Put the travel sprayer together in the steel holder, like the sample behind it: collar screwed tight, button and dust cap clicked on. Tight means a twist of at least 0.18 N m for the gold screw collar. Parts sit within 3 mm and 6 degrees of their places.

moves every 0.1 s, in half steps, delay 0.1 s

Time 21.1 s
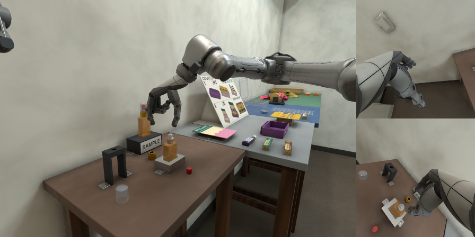C514 R488538397499600500401499511034t513516634i516585635m507547580r490544572e594498435 L449492299500600500598500480104t509510633i525388635m506387635r489387631e495475213

R468522521500428500500
R474528519500426500500
R477534516500426500500
R482538513500428500500
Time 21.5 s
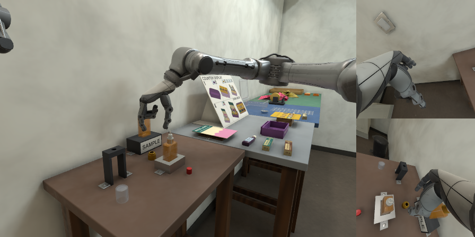C514 R482544402500600500409500458034t513516634i516585635m507547580r490544572e590500434 L449492299500600500598500480104t509510633i525388635m506387635r489387631e495475213

R487544509500428500500
R493550504501434501500
R494552500501446501500
R499540499501464499500
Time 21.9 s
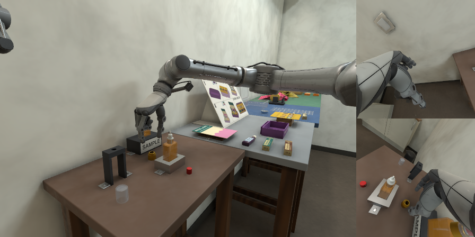C514 R480555403499600500438499421034t513516634i516585635m507547580r490544572e580509431 L449492299500600500598500480104t509510633i525388635m506387635r489387631e495475213

R501518499501482499500
hold
hold
hold
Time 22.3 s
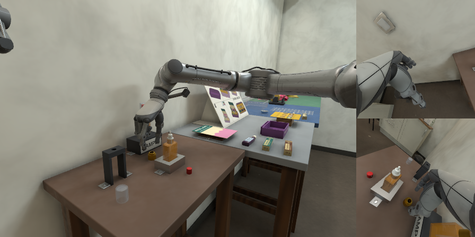C514 R480557403500600500445500416034t513516634i516585635m507547580r490544572e578510430 L449492299500600500598500480104t509510633i525388635m506387635r489387631e495475213

R501508499t500502500i500496500
R501520499t500503500i500495500
R501530499500502500500t500503500i500495500
R501532499t500503500i500495500
